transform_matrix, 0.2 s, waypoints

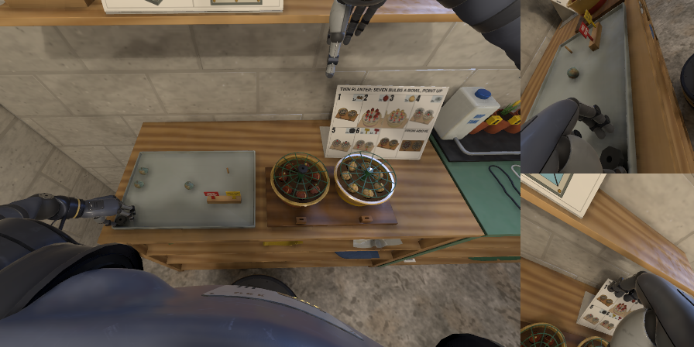R 553 -28 539, 0 0 -100, 100 0 0, 96, tips 15 -12 123, 21 106 124, 4 106 125, -13 107 122, -28 104 102. L 254 560 32, -1 1 -100, -63 78 1, 45, tips 16 -16 125, 23 -76 126, 6 -76 125, -10 -40 66, -22 -39 60. Base. Head 13 58. Camera 117 16 761, 52 12 -85, 23 -97 0
right matrix: 0.000 1.000 0.000 0.553 1.000 0.000 0.000 -0.028 0.000 0.000 -1.000 0.539; gripper: 0.096; thumb: 0.015 -0.012 0.123; index: 0.021 0.106 0.124; middle: 0.004 0.106 0.125; ring: -0.013 0.107 0.122; little: -0.028 0.104 0.102
left matrix: -0.781 -0.625 -0.006 0.254 -0.625 0.781 0.005 0.560 0.002 0.008 -1.000 0.032; gripper: 0.045; thumb: 0.016 -0.016 0.125; index: 0.023 -0.076 0.126; middle: 0.006 -0.076 0.125; ring: -0.010 -0.040 0.066; little: -0.022 -0.039 0.060
base: 0.000 0.000 0.000
head: 0.228 1.013

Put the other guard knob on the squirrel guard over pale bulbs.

right matrix: 0.000 1.000 0.000 0.553 1.000 0.000 0.000 -0.027 0.000 0.000 -1.000 0.538
left matrix: -0.781 -0.624 0.006 0.262 -0.624 0.781 -0.002 0.556 -0.003 -0.005 -1.000 0.031; gripper: 0.044; thumb: 0.015 -0.017 0.125; index: 0.023 -0.075 0.126; little: -0.021 -0.039 0.059
head: 0.229 1.013
